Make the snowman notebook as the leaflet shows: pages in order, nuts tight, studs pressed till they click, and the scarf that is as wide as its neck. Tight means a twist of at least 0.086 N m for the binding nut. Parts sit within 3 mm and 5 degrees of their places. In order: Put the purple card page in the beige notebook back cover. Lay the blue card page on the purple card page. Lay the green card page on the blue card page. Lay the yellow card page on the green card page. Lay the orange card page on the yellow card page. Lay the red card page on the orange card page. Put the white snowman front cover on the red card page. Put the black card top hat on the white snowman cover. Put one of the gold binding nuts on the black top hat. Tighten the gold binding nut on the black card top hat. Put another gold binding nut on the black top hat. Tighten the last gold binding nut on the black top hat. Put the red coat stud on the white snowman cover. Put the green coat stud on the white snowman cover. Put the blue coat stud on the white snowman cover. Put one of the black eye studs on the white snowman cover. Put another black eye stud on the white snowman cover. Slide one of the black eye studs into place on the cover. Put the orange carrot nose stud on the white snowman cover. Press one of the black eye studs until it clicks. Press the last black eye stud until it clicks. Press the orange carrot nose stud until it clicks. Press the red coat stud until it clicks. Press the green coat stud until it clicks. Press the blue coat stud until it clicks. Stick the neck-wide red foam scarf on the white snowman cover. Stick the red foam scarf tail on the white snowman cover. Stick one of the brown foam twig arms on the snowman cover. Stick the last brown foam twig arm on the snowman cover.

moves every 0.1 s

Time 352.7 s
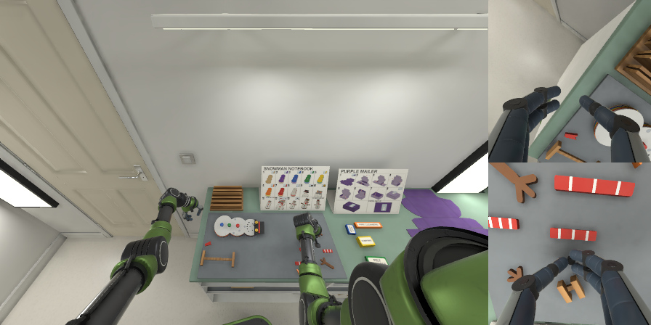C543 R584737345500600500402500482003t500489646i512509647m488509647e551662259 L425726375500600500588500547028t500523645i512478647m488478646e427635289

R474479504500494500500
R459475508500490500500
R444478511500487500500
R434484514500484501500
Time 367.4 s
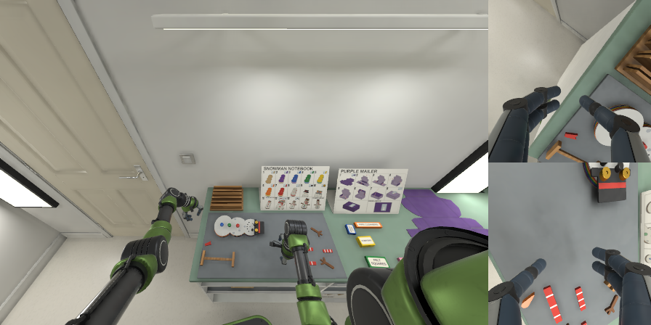C543 R545729334495594534505466594065t500457646i512540647m488539647e550662245 L425726376500600500588500547028t500523645i512478647m488478646e427635290

R448498557498440484500t500512500i500488500m500488500
R448498557496441484500t500512500i500488500m500488500
R449498557493442484500t500512500i500488500m500488500
R451499555489443484500t500513500i500489500m500489500
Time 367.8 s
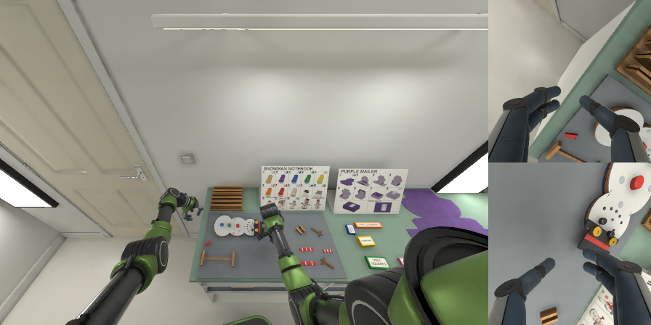C543 R529729352492596527442474577037t500471646i512526647m488526647e545660267 L425726375500600500588500547028t500523645i512478647m488478646e427635289

R456500550485449486500t500507498i500495499m500495499
R462501542483456488500t500503500i500497500m500497500
R473501530484467491500t500506498i500496499m500496499
R482500519488478493500t500513496i500490497m500490497
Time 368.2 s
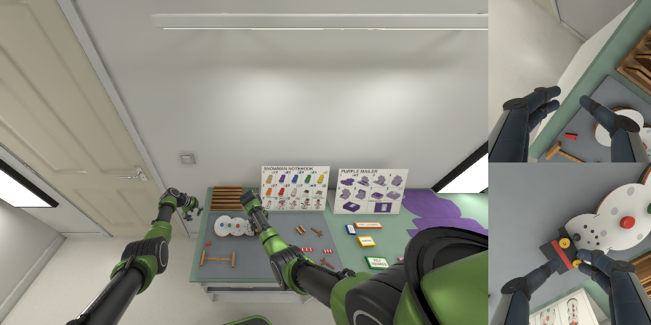C543 R517730365497600507409494541023t500479645i512520646m488519646e533651290 L425726375500600500588500547028t500523645i512478647m488478646e427635289

R491500509493488496500t500502500i500498500m500498500
R496499503t500505499i500495499m500495499
Rt500494503i500504502m500504502
R500499499500499500500
